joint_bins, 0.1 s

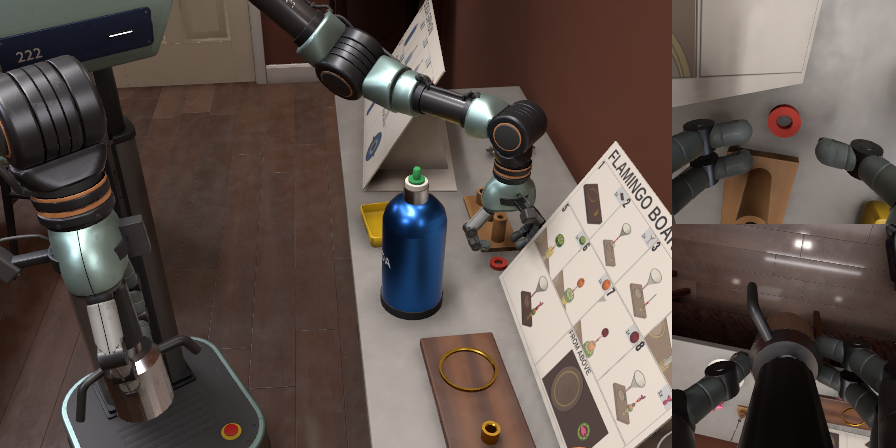R joints 74 -9 41 -3 -107 -154, 719 -143 345, 15 2 -99, -94 32 -14, 45, tips 0 -32 145, 12 31 146, -12 30 146. L joints 29 34 55 29 -89 50, 523 534 41, 0 0 -100, -37 -93 0, 41, tips 0 30 130, 12 -28 130, -12 -28 130. Torso joints 796. Base. Camera 1204 -215 815, -69 42 -59, 54 84 -3

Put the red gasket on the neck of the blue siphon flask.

128 128 128 128 128 128 60 128 128 128 128 128 128 128 128 128 129 126 122 126 133 126 79 128 128 128 128 128 128 128 128 128 128 128 128 128
